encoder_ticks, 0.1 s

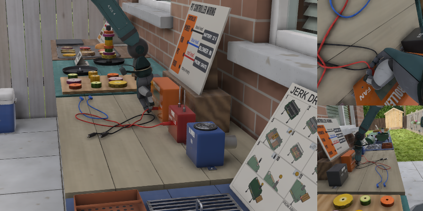R joints 22 74 71 21 -99, 617 -268 31, 3 -66 -75, 33 72 -61, 0, tips 19 36 104, 19 58 106, 6 43 69. Torso joints 788. Base. Camera -381 -1611 514, 59 77 -26, 80 -61 1
2303,2889,2855,2292,926,0,19,36,104,19,58,106,6,43,69,788,0,0,2048

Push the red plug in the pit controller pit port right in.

2302,2886,2858,2290,929,14,17,26,107,17,68,108,6,43,73,788,0,0,2048
